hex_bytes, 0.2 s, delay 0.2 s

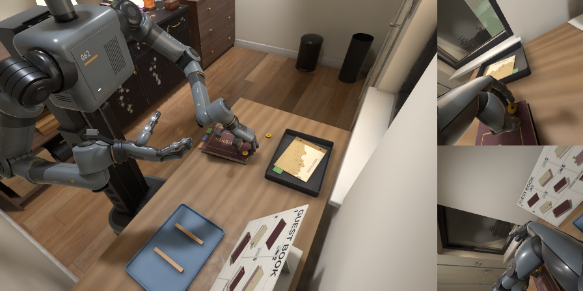R -149 448 482, 66 -21 72, 74 38 -56, 96, tips 17 -13 122, 29 106 123, 6 107 125, -18 107 121. L 67 762 666, -5 100 -2, -99 -4 12, 33, tips 17 -22 124, 26 -71 125, 6 -72 124, -13 -40 67. Camera 812, -4 73 68, 100 5 0

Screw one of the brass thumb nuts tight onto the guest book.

80080080080080080000080080080080080080080080080080080080080E7EC8027F080C2C1A6D800800800800800800800800800800800800
